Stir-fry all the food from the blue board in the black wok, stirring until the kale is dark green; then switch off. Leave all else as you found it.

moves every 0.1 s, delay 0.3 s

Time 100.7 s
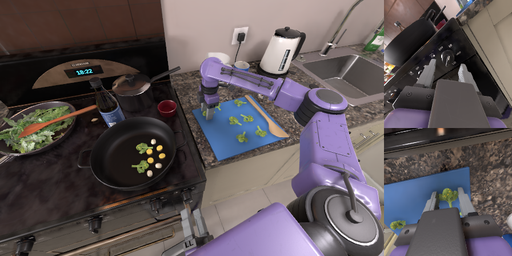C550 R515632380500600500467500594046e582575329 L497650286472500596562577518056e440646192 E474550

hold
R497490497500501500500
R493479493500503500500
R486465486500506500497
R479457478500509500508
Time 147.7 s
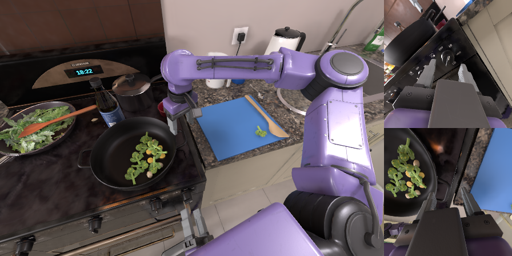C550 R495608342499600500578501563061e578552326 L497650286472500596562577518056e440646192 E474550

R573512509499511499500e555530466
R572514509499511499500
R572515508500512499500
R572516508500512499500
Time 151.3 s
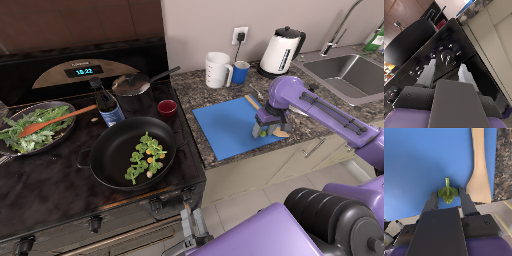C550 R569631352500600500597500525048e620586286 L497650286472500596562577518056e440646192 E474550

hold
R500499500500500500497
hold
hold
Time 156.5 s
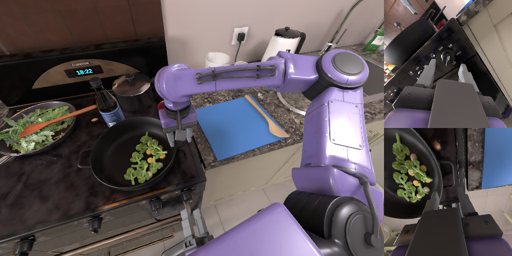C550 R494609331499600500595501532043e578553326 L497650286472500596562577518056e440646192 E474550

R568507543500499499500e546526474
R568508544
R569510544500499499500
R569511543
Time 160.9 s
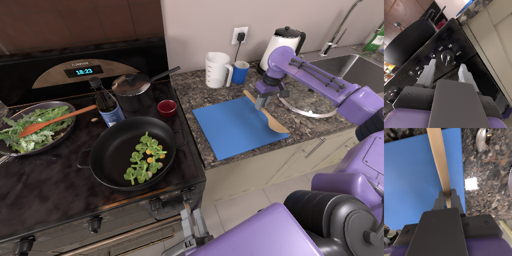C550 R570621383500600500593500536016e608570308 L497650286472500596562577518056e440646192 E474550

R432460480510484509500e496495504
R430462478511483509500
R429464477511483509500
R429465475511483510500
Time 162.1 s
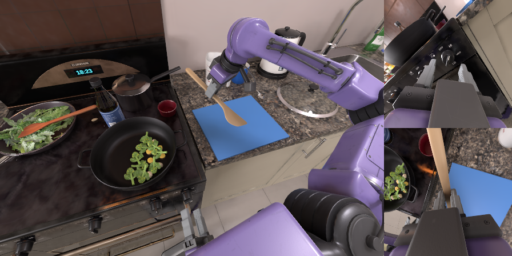C550 R509589362468591525564502577016e600561315 L497650286472500596562577518056e440646192 E474550

R429479460514479512500
R430481459514479512500e473490516
R432483458514479512500e472492516
R434486458514479512500e470495517
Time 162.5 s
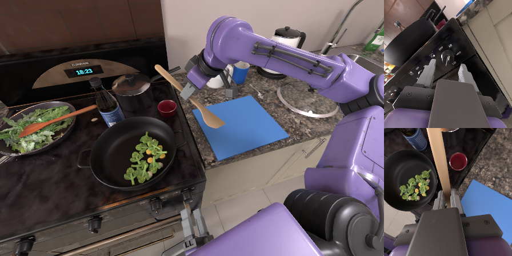C550 R488582351453583528547496588016e594557319 L497650286472500596562577518056e440646192 E474550

R436489457514478512500e469496516
R438492457514478512500e467498516
R440495457514478512500
R441499459514479512500
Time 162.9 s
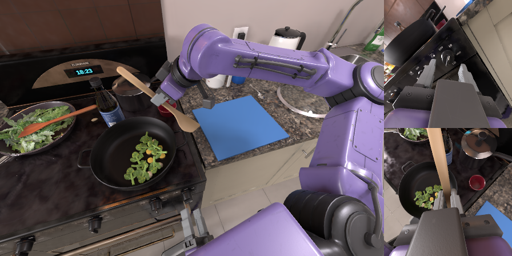C550 R468577339437573528528488595016e585554324 L497650286472500596562577518056e440646192 E474550

R439504464511483510500
R435510471508487508500e446502516
R431517479505492505500e437503515
R429524485e431506512
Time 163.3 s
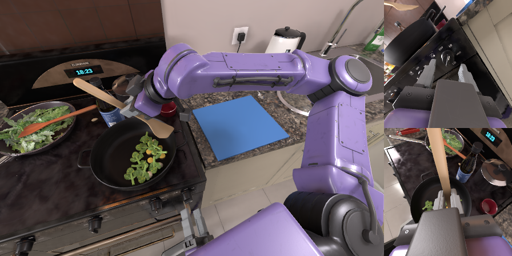C550 R451576327424561522509476597016e574554328 L497650286472500596562577518056e440646192 E474550

R435531489e435508508
R446536492e445513505
R462535495
R477532498
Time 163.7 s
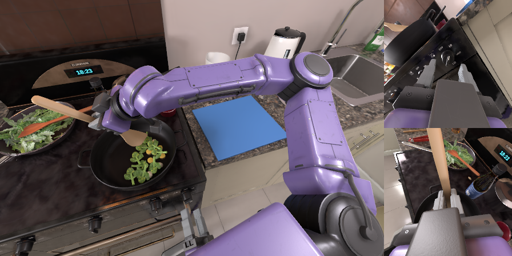C550 R430582321421558519503473596016e555554332 L497650286472500596562577518056e440646192 E474550

R489523500
R495513501
hold
hold
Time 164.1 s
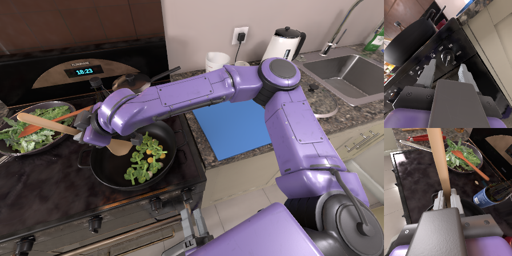C550 R421592319420557519503472596016e545558333 L497650286472500596562577518056e440646192 E474550

hold
hold
R498504512501500503500
R497509524502500506500
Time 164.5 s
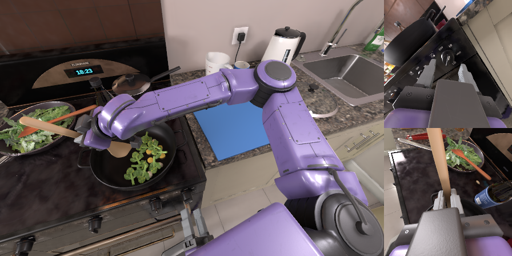C550 R420593319420557519503472596016e545559333 L497650286472500596562577518056e440646192 E474550

R501518538502500507500
R508525546501501504500e519524505
R520525547499505499500e523515503
R530522542498510493500e522504501
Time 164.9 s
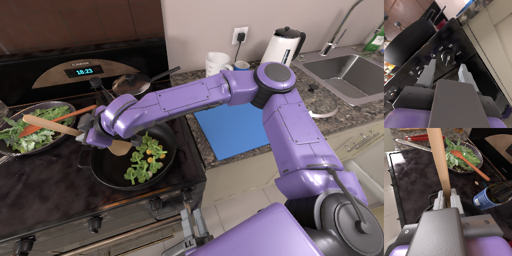C550 R420595324418554520504471596016e546562334 L497650286472500596562577518056e440646192 E474550

R534516534497516490500e517494499
R532511526496521489500e508488498
R527509520495524489500e500487498
R523507515495525491500
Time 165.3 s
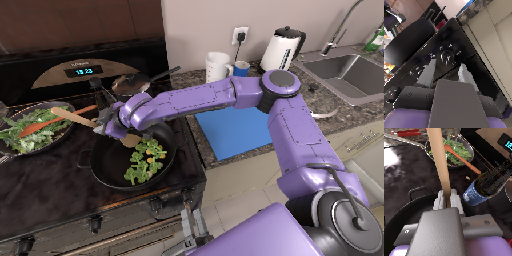C550 R426602337421556525511472596016e553565334 L497650286472500596562577518056e440646191 E474550

R522507509495526492500
R522506500496526492500
R524507481495523492500
R522506462495518493500e484480495
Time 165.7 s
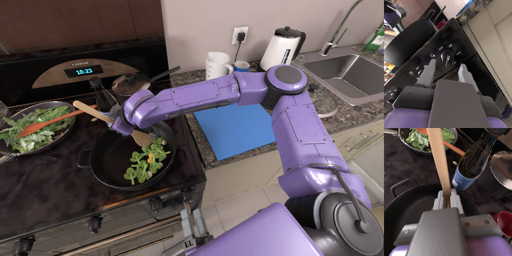C550 R434605343435565540531475592016e552561334 L497650286472500596562577518056e440646192 E474550

R509498449496507495500e481482494
R493488446499497498500e478485494
R478478453501486500500e480490495
R469473462502480503500e486497498
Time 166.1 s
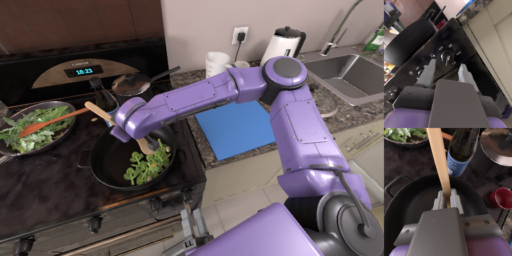C550 R440606335449571548548477585016e548556332 L497650286472500596562577518056e440646192 E474550

R466474474503476505500
R467478483503474507500
R470483490504474508500
R473486493505474510500
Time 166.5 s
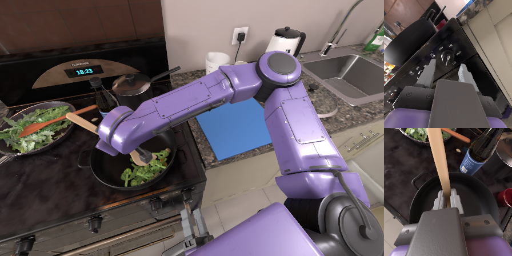C550 R433600323442570540534476591016e543554332 L497650286472500596562577518056e440646192 E474550

R469489492505478513500e502525506
R466494488505482515500e494528505
R468506475504488514500e483530503
R475518462503493511500
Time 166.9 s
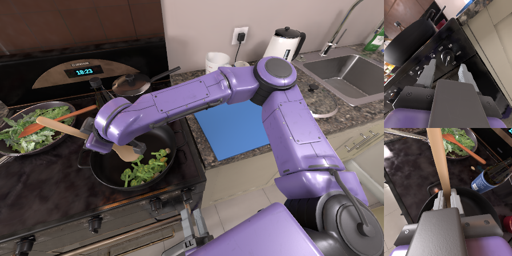C550 R424595320427563526512474596016e544558333 L497650286472500596562577518056e440646192 E474550

R493524451501493504500
R511524446500491496500
R527518449499486491500e507497501
R535514456498481489500
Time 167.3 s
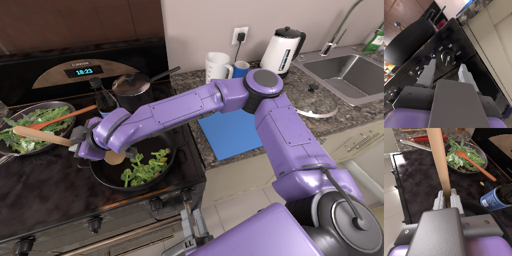C550 R416599311418553520505471596016e539566333 L497650286472500596562577518056e440646191 E474550

R537511465498478489500
R537508472499475490500
R538507479500474491500
R541506487501474491500e537498501
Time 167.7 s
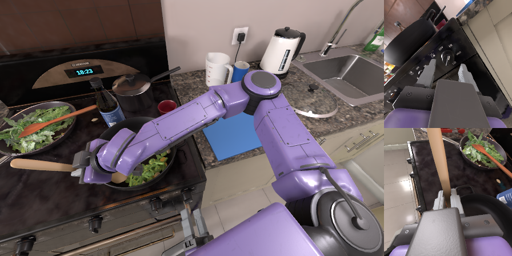C550 R424604297421561506487473595016e542565334 L497650286472500596562577518056e440646192 E474550

R547506501501477491500e545502500
R551505516501481492500e552508498
R543501533501488493500e549509497
R528495544500496496500
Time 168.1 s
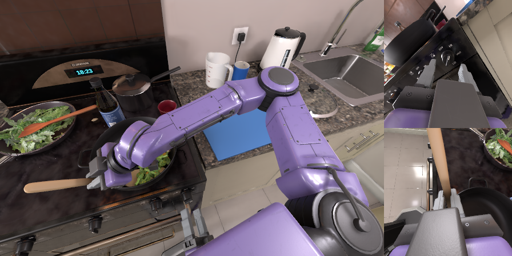C550 R436606292428568487460475588016e552564334 L497650286472500596562577518056e440646192 E474550

R503484546500506499500
R481476543499516501500
R465473536500522504500
R457475531500525506500e469480500
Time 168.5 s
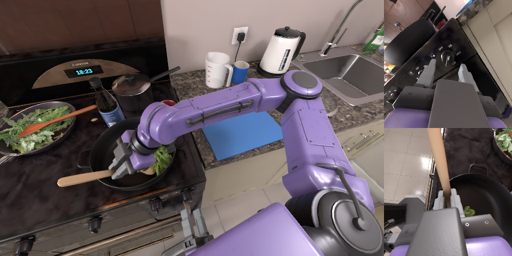C550 R446605302433572482452477584016e564566333 L497650286472500596562577518056e439646192 E474550

R456480527500526508500
R456483524500526510500
R455485521501525512500
R453488519502522514500
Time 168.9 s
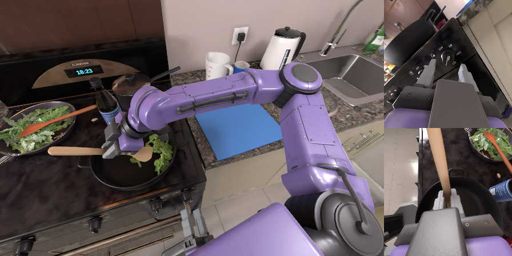C550 R436598313428569497473475593016e557560333 L497650286472500596562577518056e440646192 E474550

R453498516503516517500e465514501
R460510512504510518500
R486522504502505509500
R516527496499502498500
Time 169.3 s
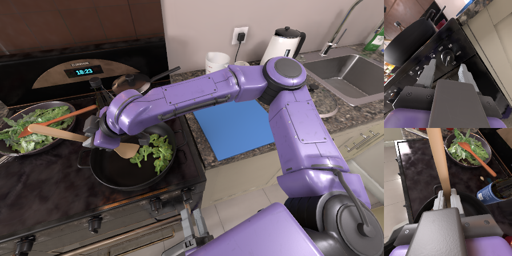C550 R422594319421559516499472596016e546557333 L497650286472500596562577518056e440646192 E474550

R544526489496500487500
R559523484495500481500
R564518483495500479500e534478496
R557511485495500480500e530479495
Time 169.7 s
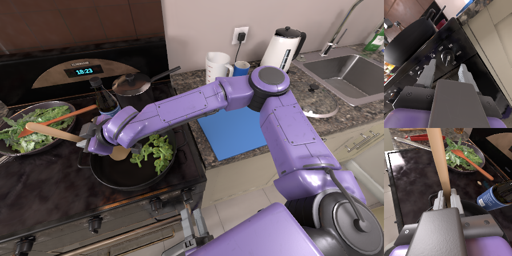C550 R421601319419556520504472596016e546562333 L497650286472500596562577518056e440646191 E474550

R530494493e514482495
R497477501498500494500
R466468508501499504500
R448469511503500511500
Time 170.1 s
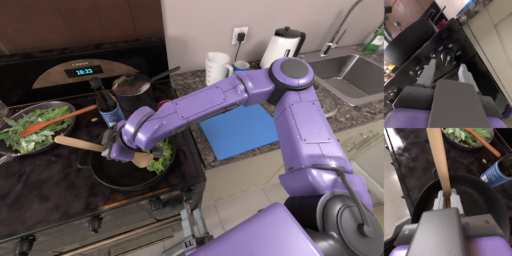C550 R438605315432571517499476597016e555556333 L497650286472500596562577518056e440646192 E474550

R448475512504500516500
R458481510504500517500e480514503
R474487506503500513500
R487492503
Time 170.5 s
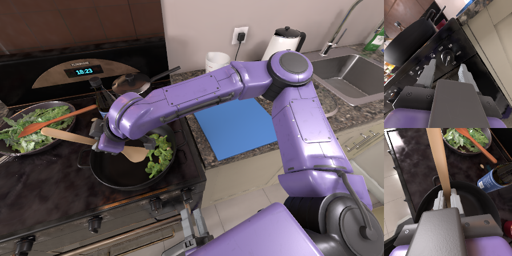C550 R427596318428567518501475597016e547553332 L497650286472500596562577518056e440646192 E474550

hold
hold
hold
hold
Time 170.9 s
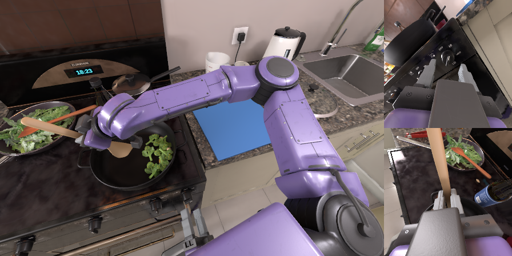C550 R420593319421558519504473596016e544557332 L497650286472500596562577518056e440646192 E474550

R498504512501500504500
R497509524502500507500
R500518538502500507500
R508525547
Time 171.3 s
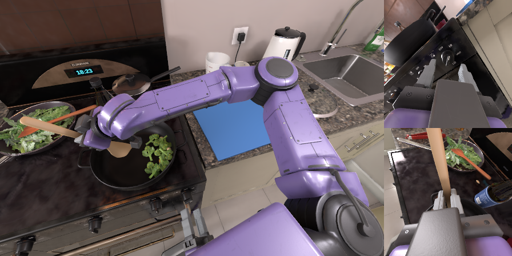C550 R420593319420557519504472596016e544557333 L497650286472500596562577518056e440646192 E474550

R520525547499505498500
R531522542498510493500e522504501
R534516534497516490500
R532512526496521489500
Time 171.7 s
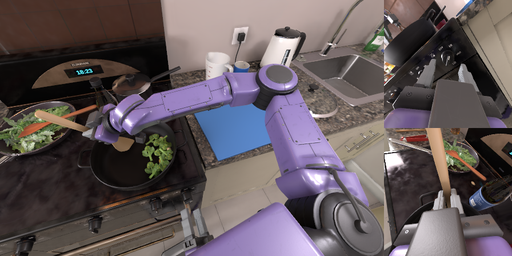C550 R421599331417553521506471596016e549563334 L497650286472500596562577518056e440646191 E474550

R527509520496524490500
R523507515496525491500
R522507508495526492500
R522507500495526492500
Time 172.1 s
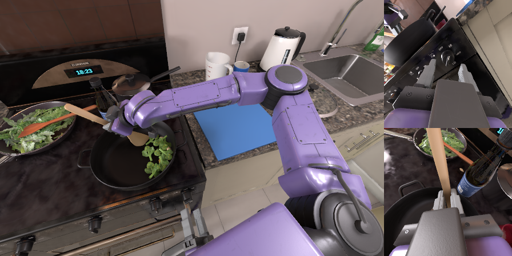C550 R431604341428561533520474594016e553561334 L497650286472500596562577518056e440646192 E474550

R524507481494523492500e486482495
R522506462495517493500e484481494
R509497449497507495500e483482494
R493488446499497497500e480484494
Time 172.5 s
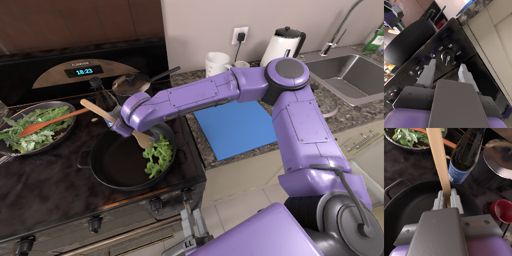C550 R437606342444569546542476588016e550556333 L497650286472500596562577518056e440646192 E474550

R478477453501487500500
R469473463502480503500
R466474475503476505500
R467479483503474507500
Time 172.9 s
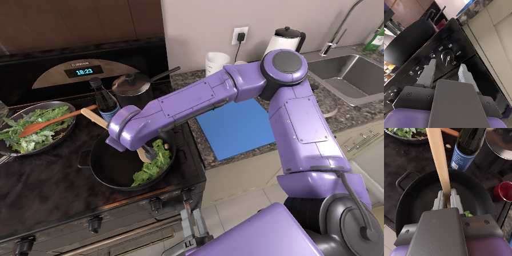C550 R438604328448572546544476587016e545551331 L497650286472500596562577518056e440646192 E474550

R470483490504474508500e504520507
R472486492504474510500
R469489492505478513500
R466494488505482515500
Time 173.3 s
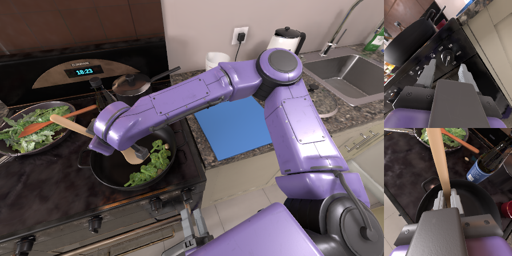C550 R428597321434568533522475594016e543553331 L497650286472500596562577518056e440646192 E474550

R468506475505488515500
R475518462e478528502
R493524451501493503500
R511524446499491496500
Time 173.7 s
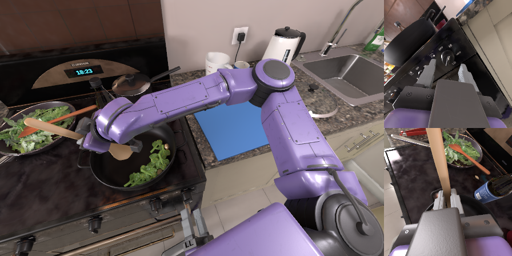C550 R419595317420557522506472596016e542560333 L497650286472500596562577518056e440646191 E474550

R526518449498486491500
R535514455498481489500
R537510465499477489500e526491502
R537508472499475490500
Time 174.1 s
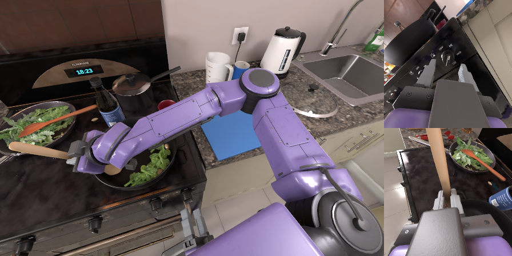C550 R419602303419556515498472596016e538564333 L497650286472500596562577518056e440646192 E474550

R538507480500474491500
R541506487500474491500
R547506501501477492500e547504501
R551506515501481492500e552509499
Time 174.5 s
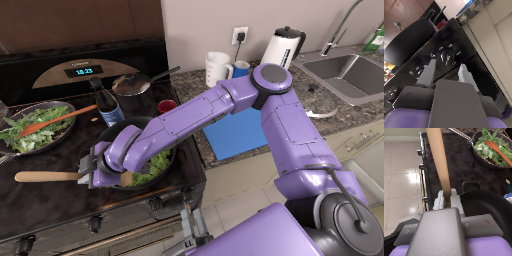C550 R430604293424565496473474593016e546561334 L497650286472500596562577518056e440646192 E474550

R543501532501488494500e548511497
R528496544501496495500e537508497
R504485547500507498500
R481475544500516501500
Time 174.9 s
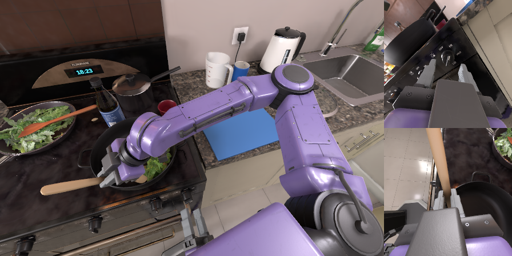C550 R444606295432571482452476584016e560563334 L497650286472500596562577518056e440646192 E474550

R465473536499522504500
R456475531500525506500
R455480526500526508500e467482499
R456483524500526510500
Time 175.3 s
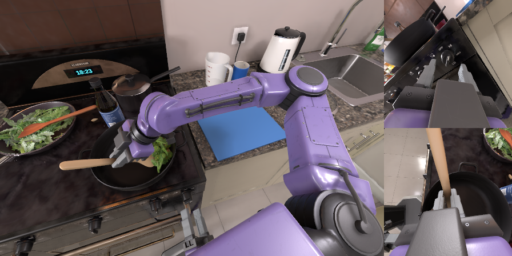C550 R442601308431571488461476589016e562561333 L497650286472500596562577518056e440646191 E474550

R456485521501525512500
R454487519502522515500
R454498516503516518500
R460511512504510518500
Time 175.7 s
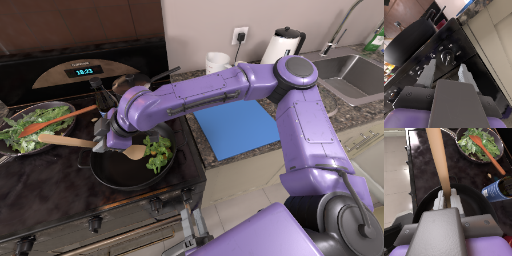C550 R429596316425565507487474596016e552555332 L497650286472500596562577518056e440646192 E474550

R486523504502504509500
R516528495499501497500
R543526489496500487500e523493500
R559522484495500481500e533484498
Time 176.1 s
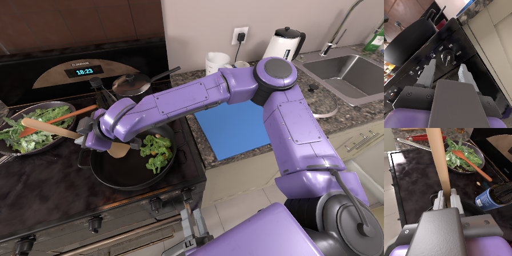C550 R417597320417552520505471596016e543559333 L498650286472500596562577518056e440646192 E474550

R563517483495500479500
R557511485495500480500
R530495492
R497478500498500494500
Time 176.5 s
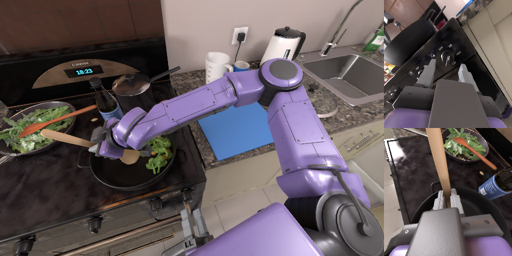C550 R431604317425564518501474597016e551557333 L497650286472500596562577518056e440646192 E474550

R466469508501500504500e477491497
R448469512503500511500e469501500
R448474512504500516500
R458480510504500517500
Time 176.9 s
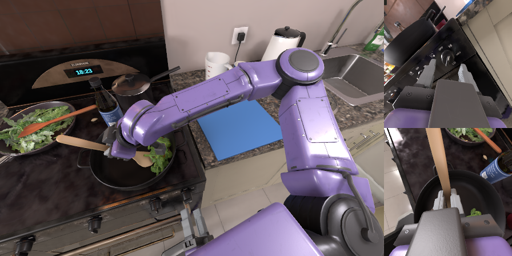C550 R435600316432572516499477597016e552551331 L497650286472500596562577518056e440646192 E474550

R474487506503500513500
hold
hold
hold
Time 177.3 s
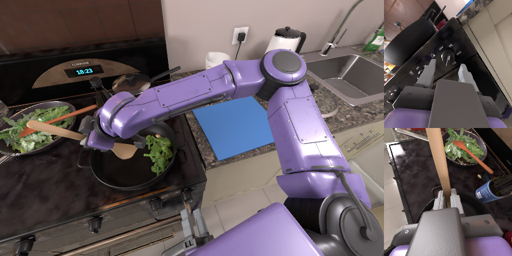C550 R422594319422560519503473596016e545553331 L497650286472500596562577518056e440646192 E474550

hold
hold
hold
hold
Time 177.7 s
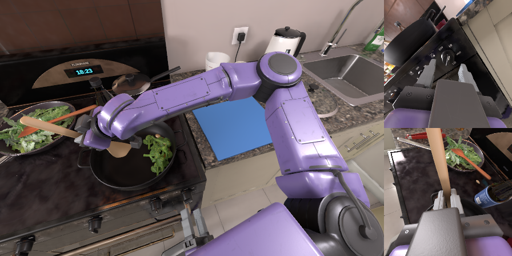C550 R420593319421558519504472596016e544554332 L497650286472500596562577518056e440646192 E474550

hold
hold
hold
hold
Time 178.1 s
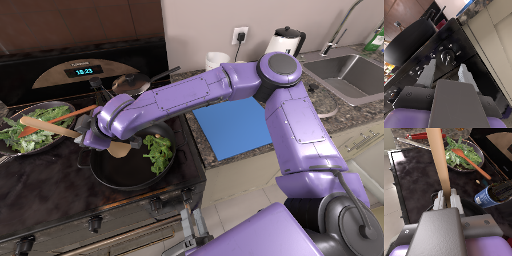C550 R420593319421558519504472596016e544554332 L497650286472500596562577518056e440646192 E474550

hold
hold
hold
R498504512501500504500
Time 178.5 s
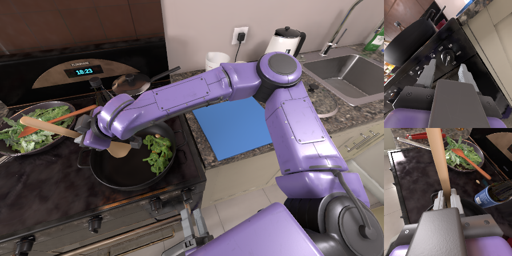C550 R420593319421558519504472596016e544554332 L497650286472500596562577518056e440646192 E474550

R496509524502500507500
R500518538502500507500
R508525547501501504500
R520526547499505498500
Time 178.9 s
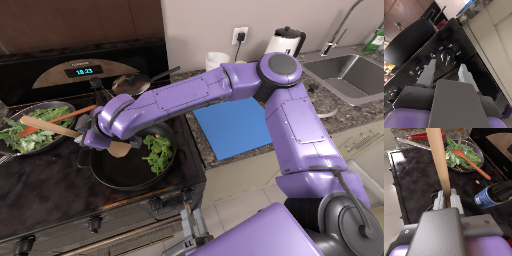C550 R420594322419555520504472596016e545555332 L497650286472500596562577518056e440646192 E474550

R530521542498510493500e521503501
R534515534497516490500e517495499
R533511526496520489500e509491498
R528510520496523490500
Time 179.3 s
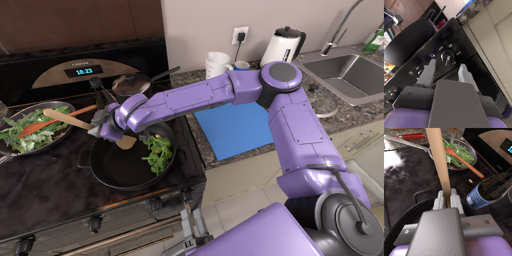C550 R424601334419554522508472596016e551560333 L497650286472500596562577518056e440646191 E474550

R523509515496525491500
R521508509495526492500
R522507500495526493500
R524507481495523493500
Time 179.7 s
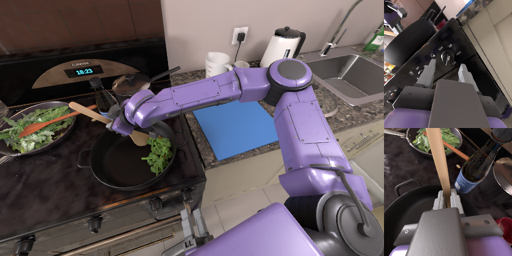C550 R433604342432564536525474593016e553557333 L497650286472500596562577518056e440646192 E474550

R522506462495518493500e485480493
R509497450496507495500e482481492
R492487447498497497500e480485493
R477477453501486500500e483490495
